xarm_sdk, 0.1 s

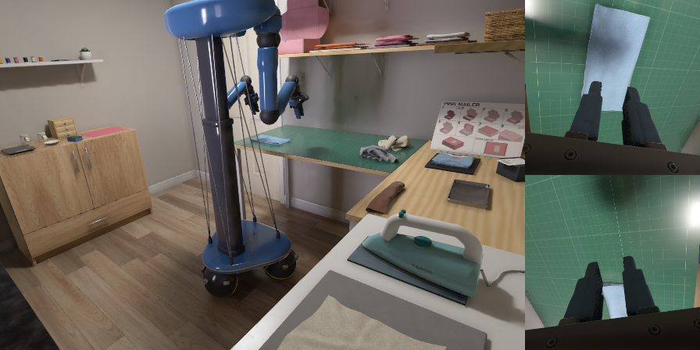R 406 -170 1023, 34 0 -94, -94 -1 -34, 26. L 406 199 1022, 34 0 -94, 94 0 34, 26. Base. Camera -1197 -1261 1380, 70 62 -36, 65 -76 -6
right.set_servo_cartesian([406.2, -170.3, 1022.8, -160.0, -0.1, -89.7])
right.set_gripper_position(231)
left.set_servo_cartesian([405.9, 198.5, 1021.7, 160.1, 0.1, 90.3])
left.set_gripper_position(234)
base.move(0.0, 0.0, 0.0)

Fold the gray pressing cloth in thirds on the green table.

right.set_servo_cartesian([406.5, -171.5, 1022.5, -160.1, 0.0, -89.7])
left.set_servo_cartesian([406.3, 197.3, 1022.0, 160.2, 0.0, 90.3])
base.move(0.3, -48.4, 0.1)
